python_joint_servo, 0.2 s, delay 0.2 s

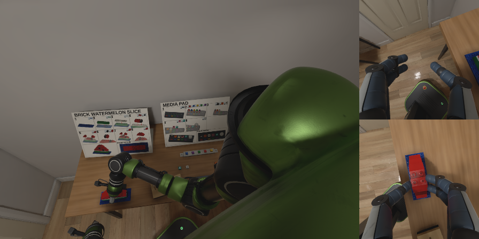R joints -24 4 89 42 -92 58, 464 50 958, 28 26 -92, 76 -65 5, 26, tips 0 -21 145, 12 21 146, -12 23 146. L joints -16 -33 122 -4 -48 125, 364 228 986, 37 49 -79, 56 -80 -24, 46, tips 0 32 145, 12 -31 147, -12 -31 147. Torso joints 816. Base. Camera 87 -50 1815, 45 -42 -79, -68 -74 0
right.servo_j([-0.418, 0.074, 1.551, 0.740, -1.609, 1.011])
right.gripper.move(0.026)
right.move_thumb(0.000, -0.021, 0.145)
right.move_index(0.012, 0.021, 0.146)
right.move_middle(-0.012, 0.023, 0.146)
left.servo_j([-0.281, -0.579, 2.130, -0.064, -0.839, 2.189])
left.gripper.move(0.046)
left.move_thumb(0.000, 0.032, 0.145)
left.move_index(0.012, -0.031, 0.147)
left.move_middle(-0.012, -0.031, 0.147)
torso.move(0.816)
base.move(0.000, 0.000, 0.000)

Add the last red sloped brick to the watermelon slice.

right.servo_j([-0.420, 0.076, 1.539, 0.738, -1.598, 1.013])
right.gripper.move(0.011)
right.move_thumb(0.000, -0.008, 0.140)
right.move_index(0.012, 0.004, 0.140)
right.move_middle(-0.012, 0.017, 0.145)
left.move_thumb(0.000, 0.033, 0.146)
left.move_index(0.012, -0.032, 0.147)
